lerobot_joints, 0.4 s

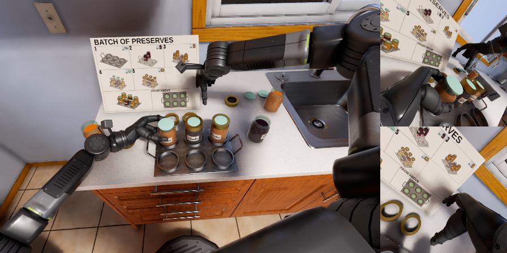R joints 106 46 -120 96 62 -55 76, 564 -260 122, 0 0 -100, 98 -20 0, 92, tips 15 -7 125, 24 101 126, 7 100 125, -10 40 66, -21 40 59. L joints 39 23 -56 81 109 -32 12, 470 -81 70, -35 -89 -28, -93 36 0, 59, tips 15 -10 125, 24 -84 126, 6 -84 125, -10 -41 58, -21 -40 52. Torso joints 388. Base. Head -20 50. Camera 65 -28 566, 61 -22 -76, -34 -94 0
{"right_j1.pos": 106.1, "right_j2.pos": 45.7, "right_j3.pos": -120.3, "right_j4.pos": 96.4, "right_j5.pos": 61.6, "right_j6.pos": -55.3, "right_j7.pos": 75.6, "right_grip.pos": 96, "right_thumb_x.pos": 15.0, "right_thumb_y.pos": -6.9, "right_thumb_z.pos": 124.6, "right_index_x.pos": 23.9, "right_index_y.pos": 100.7, "right_index_z.pos": 125.8, "right_middle_x.pos": 6.7, "right_middle_y.pos": 100.5, "right_middle_z.pos": 125.5, "right_ring_x.pos": -10.3, "right_ring_y.pos": 40.0, "right_ring_z.pos": 66.1, "right_little_x.pos": -21.3, "right_little_y.pos": 39.6, "right_little_z.pos": 58.9, "left_j1.pos": 39.1, "left_j2.pos": 22.8, "left_j3.pos": -55.6, "left_j4.pos": 81.3, "left_j5.pos": 108.5, "left_j6.pos": -31.6, "left_j7.pos": 11.9, "left_grip.pos": 62, "left_thumb_x.pos": 15.2, "left_thumb_y.pos": -10.3, "left_thumb_z.pos": 124.7, "left_index_x.pos": 23.5, "left_index_y.pos": -84.4, "left_index_z.pos": 125.6, "left_middle_x.pos": 6.3, "left_middle_y.pos": -84.4, "left_middle_z.pos": 125.4, "left_ring_x.pos": -9.7, "left_ring_y.pos": -41.0, "left_ring_z.pos": 57.6, "left_little_x.pos": -21.1, "left_little_y.pos": -40.2, "left_little_z.pos": 52.2, "t1.pos": 387.5, "forward.pos": 0.0, "left.pos": 0.0, "turn_left.pos": 0.0, "pan.pos": -20.1, "tilt.pos": 49.8}

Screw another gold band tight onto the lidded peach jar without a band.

{"right_j1.pos": 103.4, "right_j2.pos": 55.4, "right_j3.pos": -120.2, "right_j4.pos": 84.3, "right_j5.pos": 81.7, "right_j6.pos": -37.6, "right_j7.pos": 29.1, "right_grip.pos": 96, "right_thumb_x.pos": 15.1, "right_thumb_y.pos": -6.8, "right_thumb_z.pos": 124.6, "right_index_x.pos": 23.8, "right_index_y.pos": 100.6, "right_index_z.pos": 125.8, "right_middle_x.pos": 6.7, "right_middle_y.pos": 100.7, "right_middle_z.pos": 125.5, "right_ring_x.pos": -10.3, "right_ring_y.pos": 40.0, "right_ring_z.pos": 66.2, "right_little_x.pos": -21.4, "right_little_y.pos": 38.6, "right_little_z.pos": 59.8, "left_j1.pos": 39.1, "left_j2.pos": 22.7, "left_j3.pos": -55.6, "left_j4.pos": 81.1, "left_j5.pos": 108.6, "left_j6.pos": -31.8, "left_j7.pos": 11.7, "left_grip.pos": 47, "left_thumb_x.pos": 17.8, "left_thumb_y.pos": -45.4, "left_thumb_z.pos": 117.5, "left_index_x.pos": 21.8, "left_index_y.pos": -66.1, "left_index_z.pos": 123.6, "left_middle_x.pos": 6.0, "left_middle_y.pos": -66.1, "left_middle_z.pos": 121.4, "left_ring_x.pos": -10.6, "left_ring_y.pos": -41.7, "left_ring_z.pos": 56.2, "left_little_x.pos": -21.4, "left_little_y.pos": -41.7, "left_little_z.pos": 50.8, "t1.pos": 387.8, "forward.pos": 0.1, "left.pos": 0.0, "turn_left.pos": 0.0, "pan.pos": -20.1, "tilt.pos": 49.7}
